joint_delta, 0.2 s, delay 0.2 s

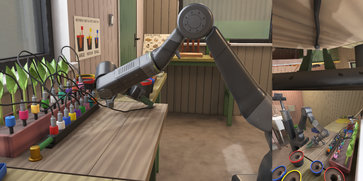R joints 19 47 71 -38 101 -42, 448 -331 28, -70 -40 -59, 49 -87 0, 24. Torso joints 227. Base. Camera 522 716 314, -2 -98 -22, -100 2 0

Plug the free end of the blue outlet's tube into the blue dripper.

R503507508503489510500 B500500500
